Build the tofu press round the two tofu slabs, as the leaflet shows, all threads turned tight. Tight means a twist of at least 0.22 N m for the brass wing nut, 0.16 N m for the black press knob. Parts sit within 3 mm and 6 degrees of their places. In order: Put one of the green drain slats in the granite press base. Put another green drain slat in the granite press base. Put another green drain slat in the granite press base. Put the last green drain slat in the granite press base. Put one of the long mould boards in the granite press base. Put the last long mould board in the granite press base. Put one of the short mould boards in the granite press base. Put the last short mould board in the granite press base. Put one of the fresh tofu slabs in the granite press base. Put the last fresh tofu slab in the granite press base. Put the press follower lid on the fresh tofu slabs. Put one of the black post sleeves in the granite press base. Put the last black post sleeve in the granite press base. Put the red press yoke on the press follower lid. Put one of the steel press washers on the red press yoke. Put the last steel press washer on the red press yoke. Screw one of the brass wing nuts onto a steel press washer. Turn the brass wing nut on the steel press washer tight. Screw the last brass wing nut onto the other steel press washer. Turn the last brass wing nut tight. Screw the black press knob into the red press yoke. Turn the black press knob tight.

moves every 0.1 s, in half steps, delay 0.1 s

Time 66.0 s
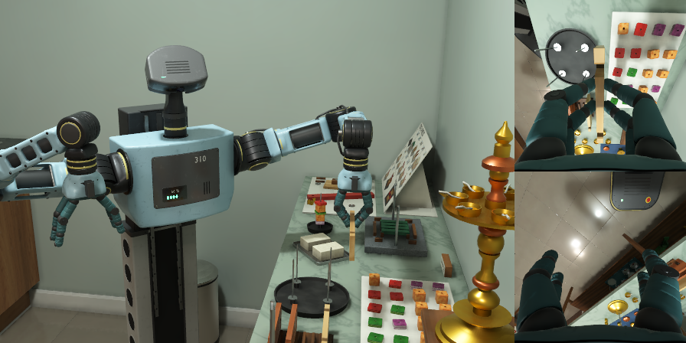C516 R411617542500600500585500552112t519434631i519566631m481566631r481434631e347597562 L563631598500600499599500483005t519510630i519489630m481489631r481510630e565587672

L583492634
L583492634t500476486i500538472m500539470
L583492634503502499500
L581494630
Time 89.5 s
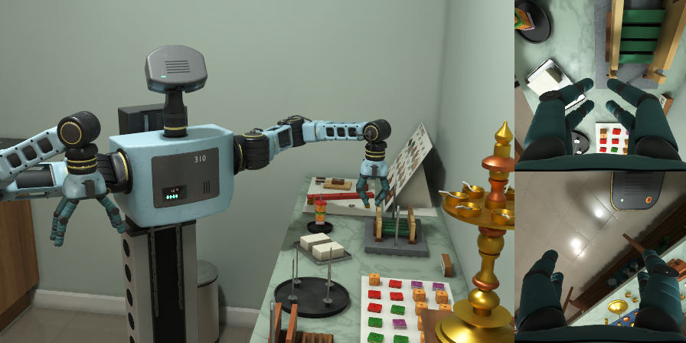C516 R411617542500600500585500552112t519434631i519566631m481566631r481434631e347597562 L590650683499600501598501481017t519517631i519483631m481483631r481517631e531606729

L427490365e553500468
L427492365
L427492365500498504500
L426492367
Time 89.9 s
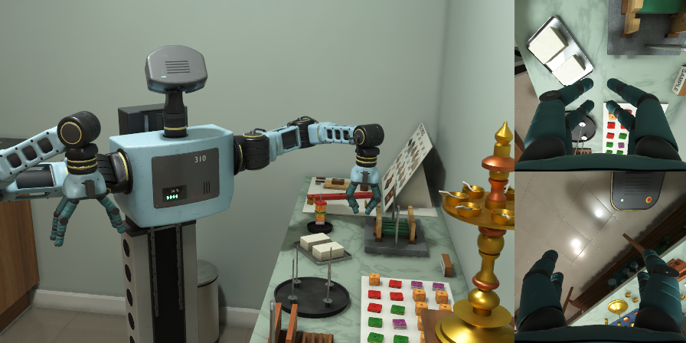C516 R411617542500600500585500552112t519434631i519566631m481566631r481434631e347597562 L579648660497600501598503481017t519517631i519483631m481483631r481517631e539606724

L426492367
L426492367497500505500
L427492365
L427492365497500505500
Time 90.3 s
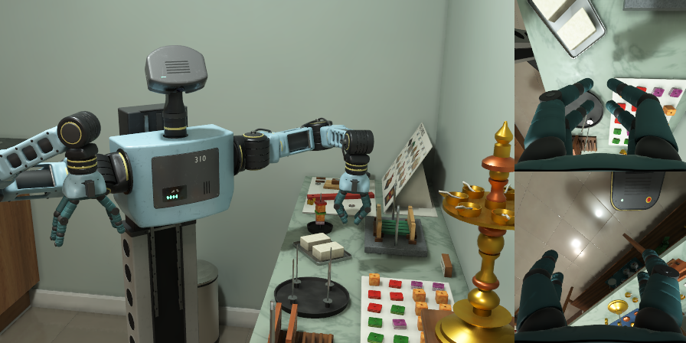C516 R411617542500600500585500552112t519434631i519566631m481566631r481434631e347597562 L567647637495600502598505482017t519517631i519483631m481483631r481517631e552605712

L427492365498498503500
L426492367500498504500e551498364
L426492367e540492355
L426494367498500503500
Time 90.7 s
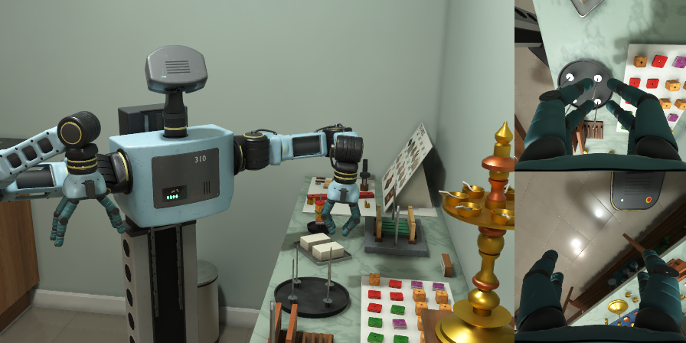C516 R411617542500600500585500552112t519434631i519566631m481566631r481434631e347597562 L555646614493600502598507483017t519517631i519483631m481483631r481517631e564605691

L426496367498500503500
L427498365
L426504367498498503500
L427512368
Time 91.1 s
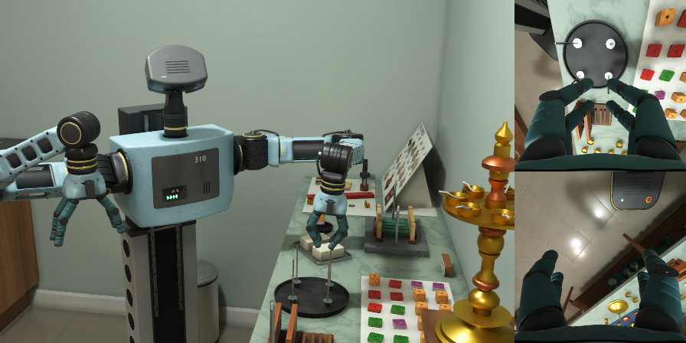C516 R411617542500600500585500552112t519434631i519566631m481566631r481434631e347597562 L543645591491600502598509483017t519517631i519483631m481483631r481517631e567604665

L428526370498498503500
L431544374
L434556381
L435564386496500503500
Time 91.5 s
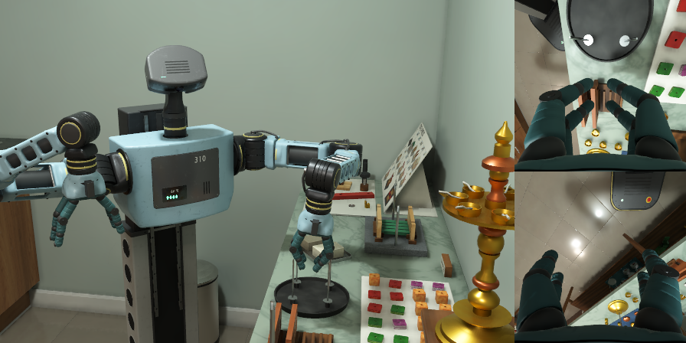C516 R411617541500600500585500552112t519434631i519566631m481566631r481434631e347597562 L532650568489599503598511484017t519517631i519483631m481483631r481517631e562605642

L444558400
L455548417
L469534444
L483518470
